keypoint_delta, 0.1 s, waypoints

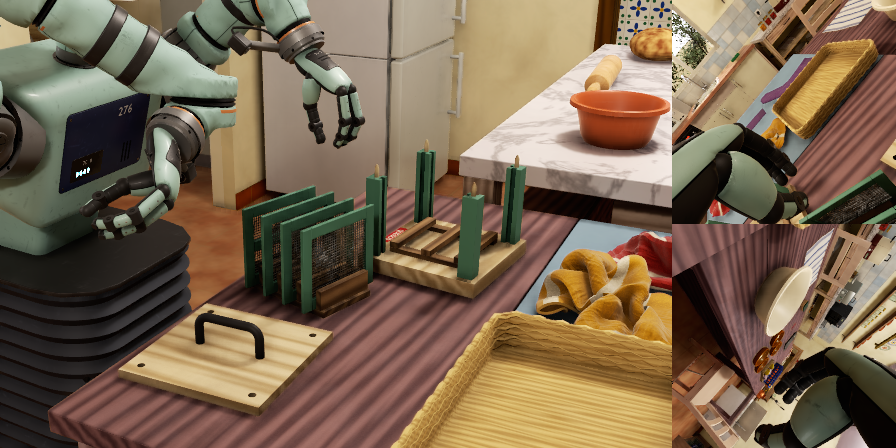R -240 324 832, -81 34 -48, 54 13 -83, 33, tips 12 16 104, 18 62 105, 3 62 105. L -8 323 1124, 1 100 -3, -83 2 55, 17, tips 13 -24 104, 17 -54 105, 4 -54 105. Base. Camera 564, 0 37 93, 100 0 0

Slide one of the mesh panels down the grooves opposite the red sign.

R501500501500499501500499501t500500500i501500500m500500500 L501500501504500498496501503t500499500i500500499m500500500 B477449500
